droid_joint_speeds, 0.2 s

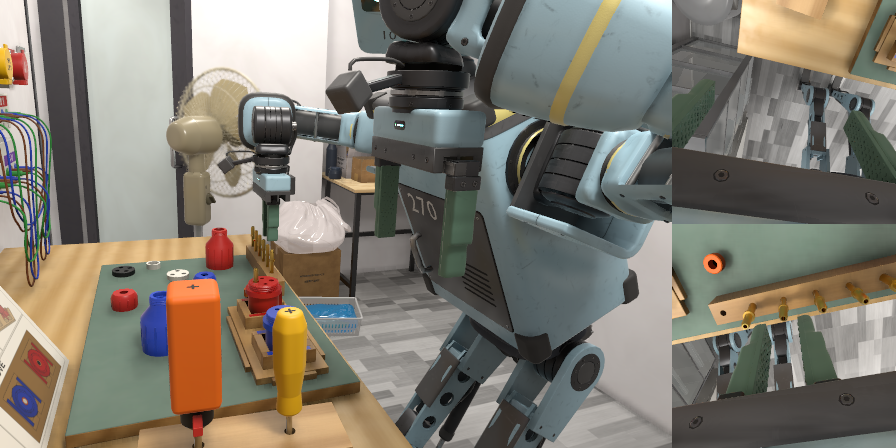R joints 120 51 -92 133 -86 90 -99, 365 -193 119, 0 0 -100, 0 -100 0, 24. L joints 135 71 -82 124 -68 109 -123, 360 332 256, -1 0 -100, 0 -100 0, 110. Torso joints 422. Base. Camera 593 705 383, -37 -90 -25, -93 37 5

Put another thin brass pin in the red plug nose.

[-0.13, 0.01, -0.07, 0.00, -0.18, -0.07, -0.01, 0.78, 0.00, 0.00, 0.00, 0.00, 0.00, 0.00, 0.00, 0.00, 0.000, 0.000, 0.000, 0.00]
